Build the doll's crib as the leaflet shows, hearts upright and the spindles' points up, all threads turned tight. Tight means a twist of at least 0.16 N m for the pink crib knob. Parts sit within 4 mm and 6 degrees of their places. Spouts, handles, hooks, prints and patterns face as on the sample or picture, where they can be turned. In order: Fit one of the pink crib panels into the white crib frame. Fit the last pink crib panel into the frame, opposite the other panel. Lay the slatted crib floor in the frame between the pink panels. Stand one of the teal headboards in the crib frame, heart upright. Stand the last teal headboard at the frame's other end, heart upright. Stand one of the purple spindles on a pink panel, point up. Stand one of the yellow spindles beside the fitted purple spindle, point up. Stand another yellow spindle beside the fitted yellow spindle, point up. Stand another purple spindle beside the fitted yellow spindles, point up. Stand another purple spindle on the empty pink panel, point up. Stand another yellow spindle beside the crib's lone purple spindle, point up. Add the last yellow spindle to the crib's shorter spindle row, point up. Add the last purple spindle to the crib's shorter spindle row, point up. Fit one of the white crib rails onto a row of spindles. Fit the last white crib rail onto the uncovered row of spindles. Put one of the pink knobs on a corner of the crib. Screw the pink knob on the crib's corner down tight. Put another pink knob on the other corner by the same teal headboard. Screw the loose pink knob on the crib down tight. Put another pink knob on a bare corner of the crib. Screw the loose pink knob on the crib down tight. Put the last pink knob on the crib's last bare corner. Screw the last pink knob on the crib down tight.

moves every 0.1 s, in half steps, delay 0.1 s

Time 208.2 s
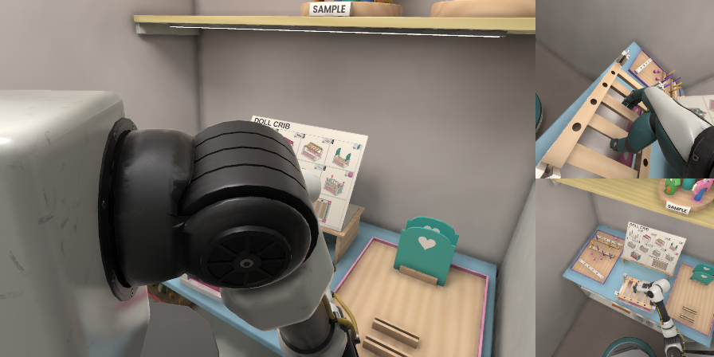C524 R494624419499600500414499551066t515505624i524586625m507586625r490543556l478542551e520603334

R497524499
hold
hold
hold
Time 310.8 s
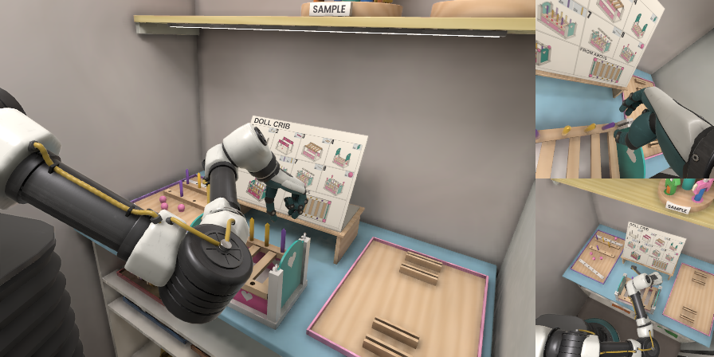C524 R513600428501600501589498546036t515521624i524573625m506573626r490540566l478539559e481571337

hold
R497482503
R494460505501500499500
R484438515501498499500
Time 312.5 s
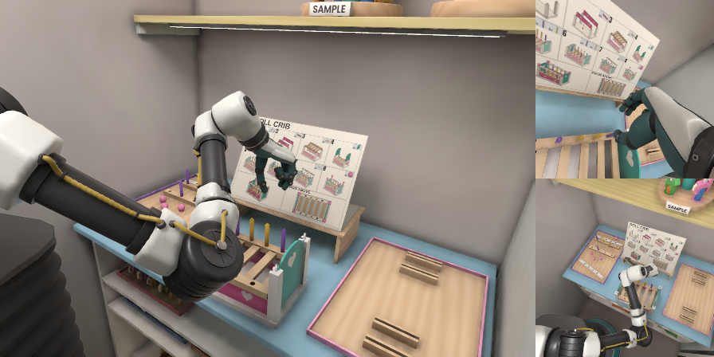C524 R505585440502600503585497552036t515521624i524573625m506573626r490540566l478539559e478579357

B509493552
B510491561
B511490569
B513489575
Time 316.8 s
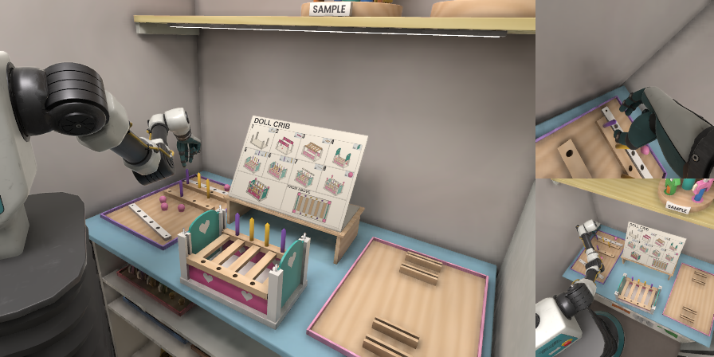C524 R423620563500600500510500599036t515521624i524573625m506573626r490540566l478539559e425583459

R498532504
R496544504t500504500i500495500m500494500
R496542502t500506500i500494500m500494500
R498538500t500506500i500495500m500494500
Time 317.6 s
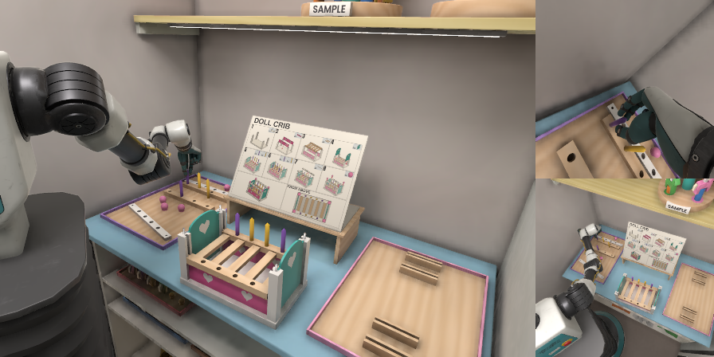C524 R423631564500600500510500599011t515533625i524559626m507558626r490540566l478539559e422583460

Rt500506500i500494500m500494500
Rt500506500i500494500m500494500
Rt500503499i500498499m500498499
Rt500506498i499498499m499498498r500501499l501500499
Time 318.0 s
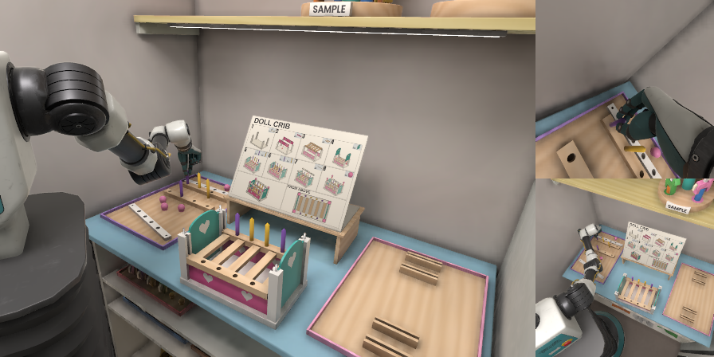C524 R423631564500600500510500599004t515535626i524555626m507554627r490540566l478539559e422583460

Rr500500497l501500498
Ri499498499
Rr500500497l500500498
hold
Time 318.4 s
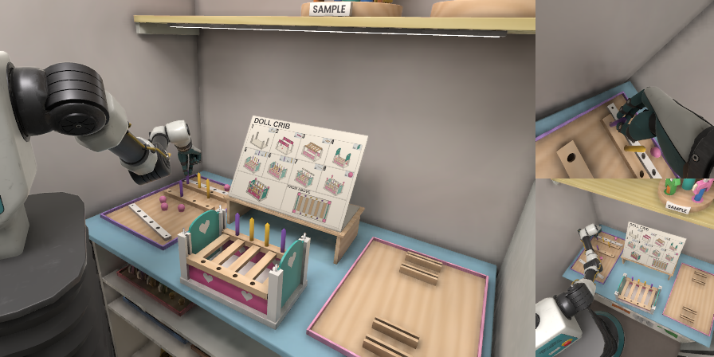C524 R423631564500600500510500599004t515536625i524556626m506554626r490540563l479539557e422583460

R498488498i499497499r500501498l500501498
R498468498
R496442490
R491420478500498500500
R481414454
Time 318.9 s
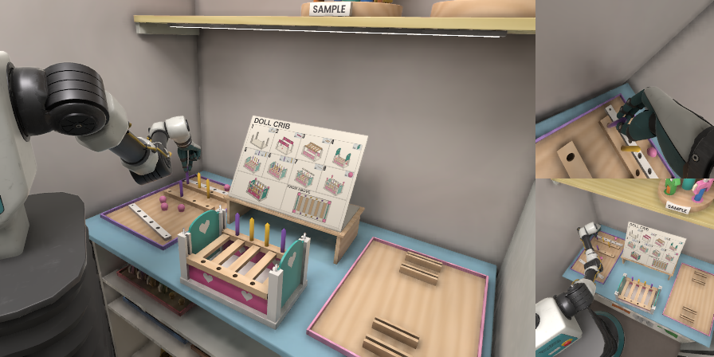C524 R422623563500600500510500599004t515536625i524556626m506554626r490541561l478540555e425584459

R470420431
R464438409500498502500
R459450399
R457466393500498502500
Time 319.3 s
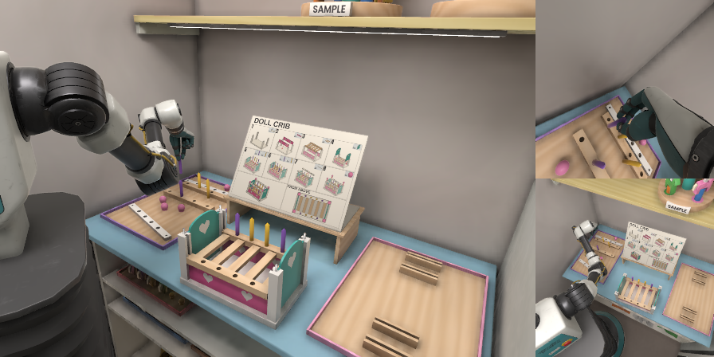C524 R417609550499600501509499600004t515536625i524556626m506554626r490541561l478540555e431591450

R453476389500498502500
R455482385
R457486383500500502500
R461490383500504502500
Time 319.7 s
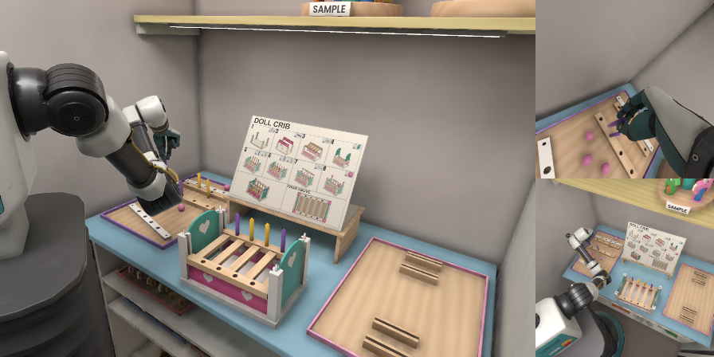C524 R409603529499600502508498600004t515536625i524556626m506554626r490541561l478540555e432599438

R465494385498506502500
R475496395498508502500
R490498416498510502500
R499500446498508500500
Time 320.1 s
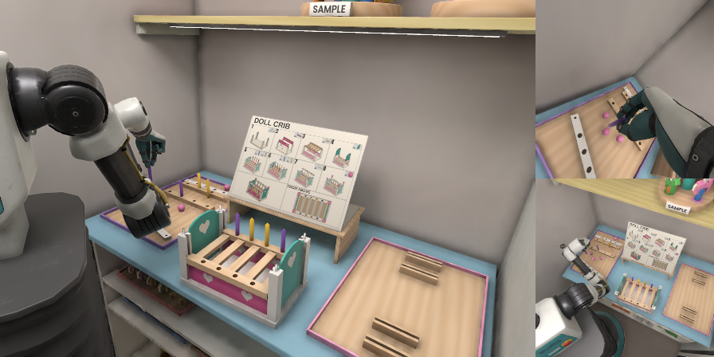C524 R403602508497600503512497599004t515536625i524556626m506554626r490541561l478540555e426607425

R501502474
hold
hold
hold
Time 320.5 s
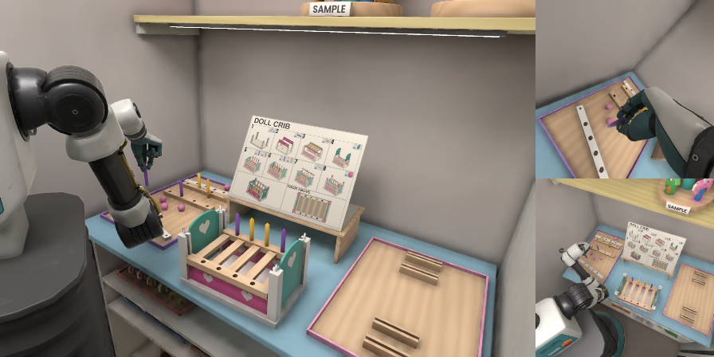C524 R403602503497600502515498599004t515536625i524556626m506554626r490541561l478540555e426607423

hold
hold
R496502500
R496504500
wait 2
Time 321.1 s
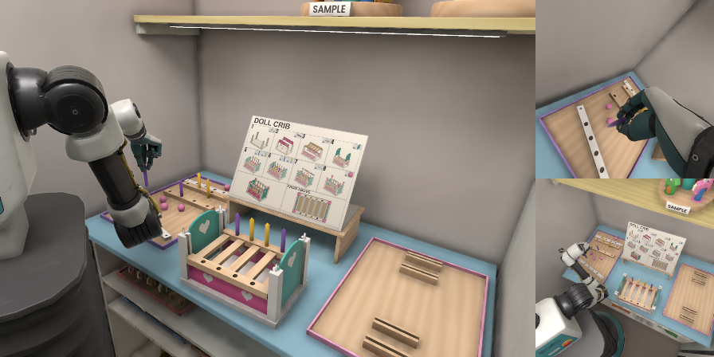C524 R403602503497600502515498599004t515536625i524556626m506554626r490541561l478540555e425608423

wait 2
B494503496
B485508488
R498498494 B473514480
B464519472
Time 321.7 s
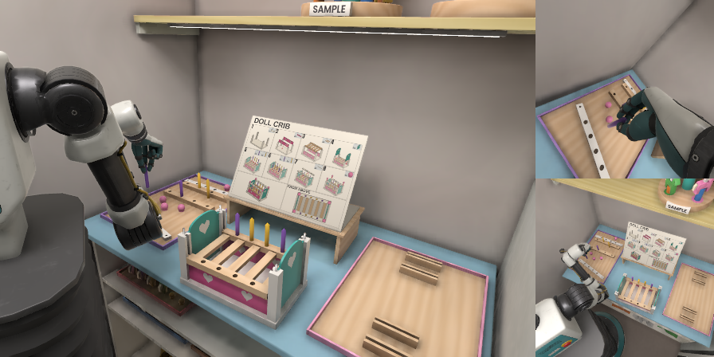C524 R406603499497600502517499598004t515536625i524556626m506554626r490541561l478540555e426608415

B455523466
B449527460
B444530457
B442532455
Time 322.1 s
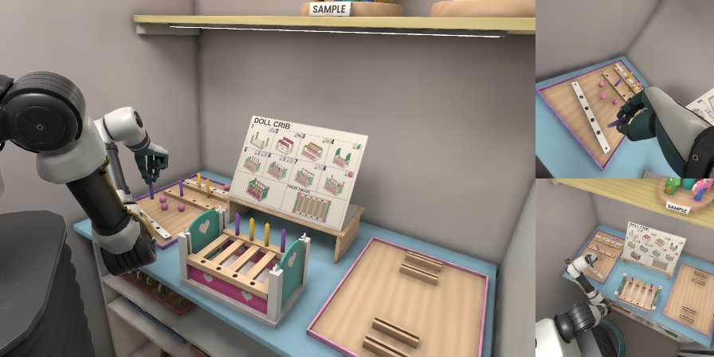C524 R418602473498600502527499596004t515536625i524556626m506554626r490541561l478540555e430608386

B442531456
B444530457
B448529459
B454525463
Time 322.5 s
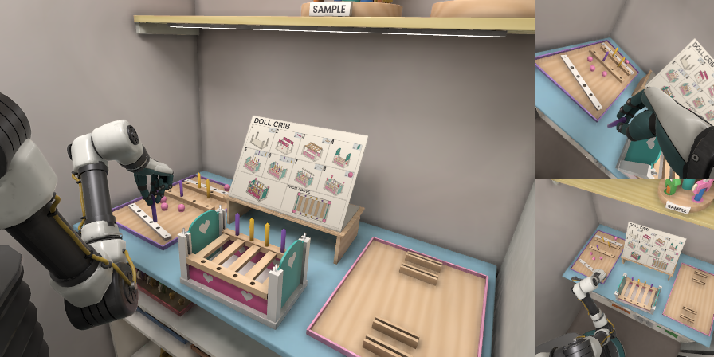C524 R430602439498600503540498592004t515536625i524556626m506554626r490541561l478540555e430608353

B461521470
B471515478
B482509486
B492504494
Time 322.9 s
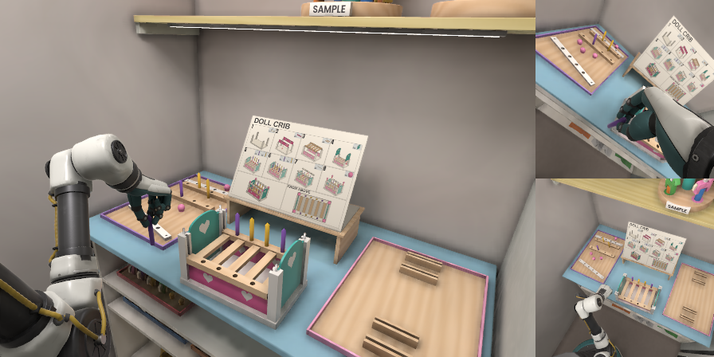C524 R434602417498600503547498588004t515536625i524556626m506554626r490541561l478540555e429608334

hold
hold
hold
hold
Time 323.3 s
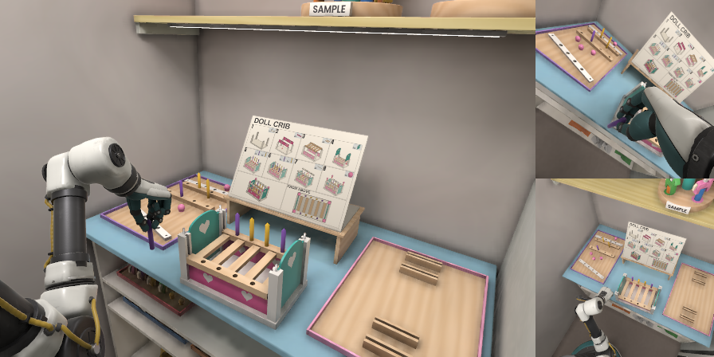C524 R435602416498600503547499588004t515536625i524556626m506554626r490541561l478540555e428608334

hold
R513502484500504500500t499505498i499496498
R530502471499510498500
R558502471499512498500
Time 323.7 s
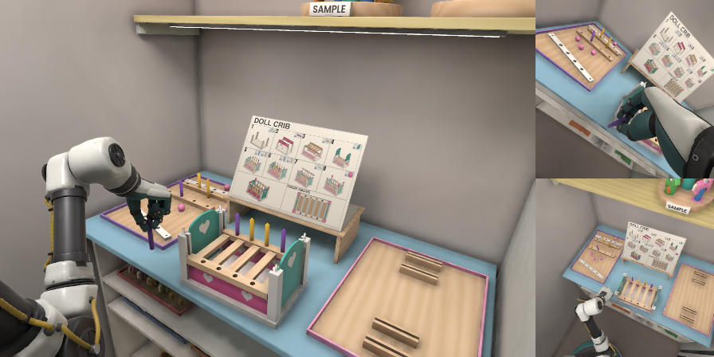C524 R436602415498600503549499587004t514536625i523555625m506554626r490541561l478540555e433607331

R574500486497512499500
R585502497497508499500
R583506504497506499500
R574508508499504498500
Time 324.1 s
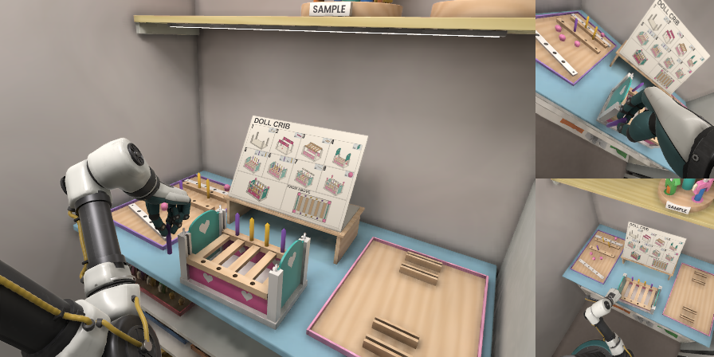C524 R451603412499600501555499584003t514536624i523555625m506554625r490541561l478540555e464592323

R558508512499504498500
R542510514
R528512513
R521514509500500500500
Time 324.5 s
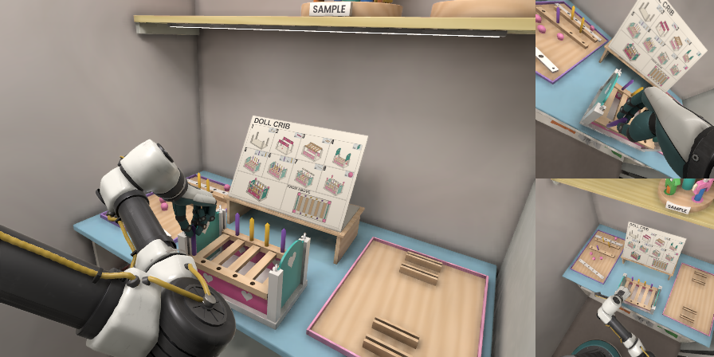C524 R462604414500600501556499583003t514536624i523555625m506554625r490541561l478540555e479577321

R515518505
R510518503
R503512501
Rt501505499
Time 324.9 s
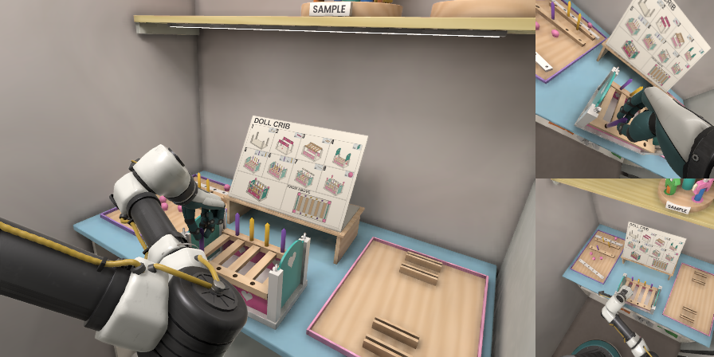C524 R465607415500600500556500583003t514536624i523555625m506554625r490541561l478540555e480576320

hold
hold
hold
hold
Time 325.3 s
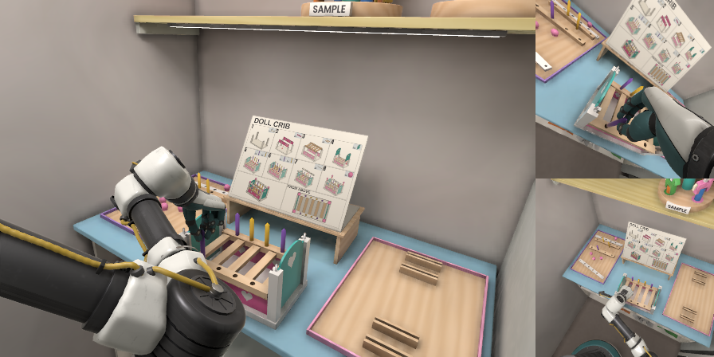C524 R465607415500600501556500583004t514536625i523555625m506554625r490541561l478540555e480576320

hold
R499508503497500499500
R497516503493500498500
R495520504
R494520502
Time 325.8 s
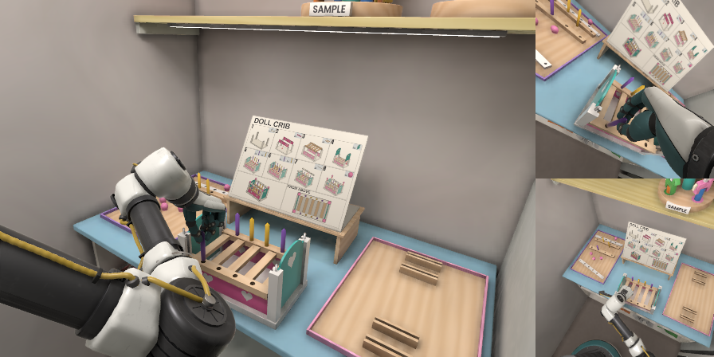C524 R465610416500600497556502583004t514536625i523555625m506554625r490541561l478540555e474582321

R498520501499500498500
R499522498
hold
R497508499
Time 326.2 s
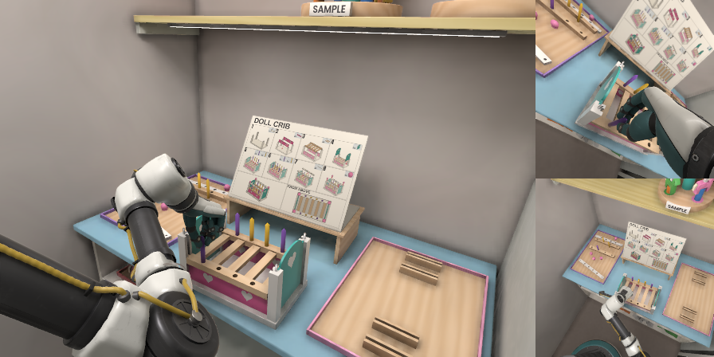C524 R465613416501600497556502583004t514536625i523555625m506554625r490541561l478540555e471586321

hold
hold
hold
Rt502506498i500497499
Rt501504499i500498500m500499500
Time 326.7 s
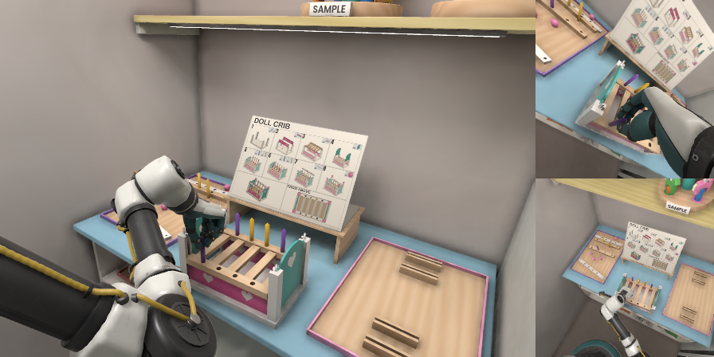C524 R465613416501600497556502583004t514536625i523555625m506554625r490541561l478540555e471586321

R498500501t500501500i500499500
Rt499498500i499501500m500501500
Rt499497500i499503500m500503500
Rt500495500i500505500m500506500
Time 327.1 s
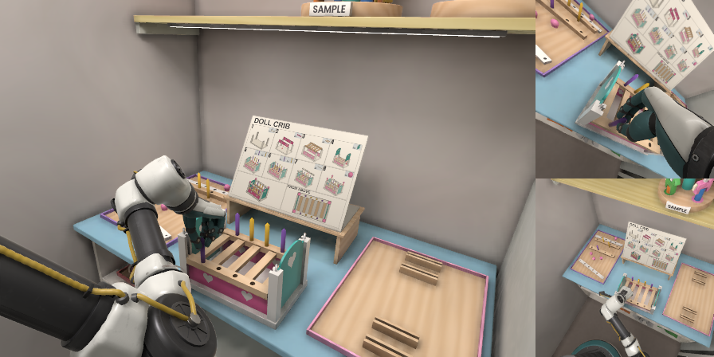C524 R465613416501600497556502583006t514535625i523556625m506555626r490541561l478540555e471586321

Rt500485499i501516499m500518499r500500502l500500502
Rt501488500i501514500l500499503
Rr500500503
Rm500504500l501499503
